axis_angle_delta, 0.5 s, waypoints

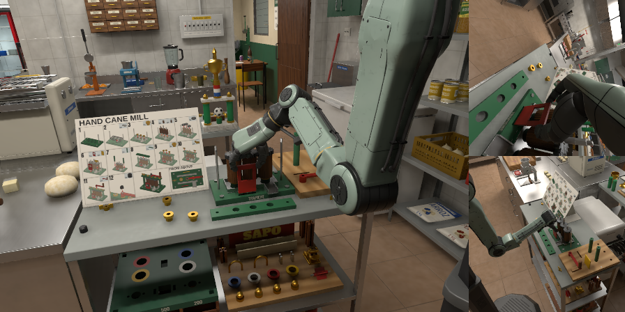R 546 -113 99, 38 -21 -90, 48 87 0, 35, tips 20 19 148, 20 93 150, 8 54 76, -13 51 67. Camera -122 492 515, 71 -59 -39, -66 -75 -5

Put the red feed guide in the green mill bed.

position: 0.2 -0.1 -0.4; rotation: 0.83 0.56 0.00 0.7; gripper: 2.0; thumb: 0.1 1.7 -0.3; index: 0.2 -1.9 -0.3; middle: 0.0 0.0 0.0; ring: 0.0 0.0 0.1
